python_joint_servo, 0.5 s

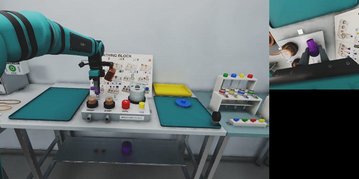R joints 24 7 96 0 77 84, 669 -265 105, 0 0 -100, 95 -30 0, 31. Camera -76 -241 436, 86 -29 -41, -30 -95 4
arm.servo_j([0.411, 0.118, 1.669, 0.004, 1.352, 1.465])
arm.gripper.move(0.031)

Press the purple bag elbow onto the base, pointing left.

arm.servo_j([0.412, 0.121, 1.684, 0.004, 1.335, 1.566])
arm.gripper.move(0.000)
